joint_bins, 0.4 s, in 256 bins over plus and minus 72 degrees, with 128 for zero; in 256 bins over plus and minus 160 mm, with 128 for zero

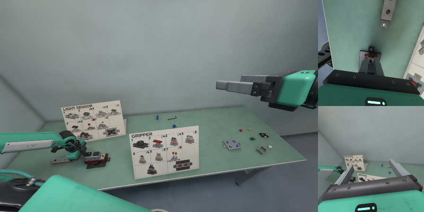R joints 70 38 -21 142 -108 86 45, 436 -102 1507, 64 70 -32, 71 -69 -11, 110. L joints 20 95 -67 109 -102 43 130, 317 580 935, 0 -1 -100, 94 35 0, 16. Torso joints 835. Base. Head 15 40. Camera 136 24 1636, 74 20 -64, 26 -96 0

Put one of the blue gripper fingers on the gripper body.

128 128 128 128 128 128 128 255 129 133 130 132 132 130 127 84 128 128 128 128 128 128
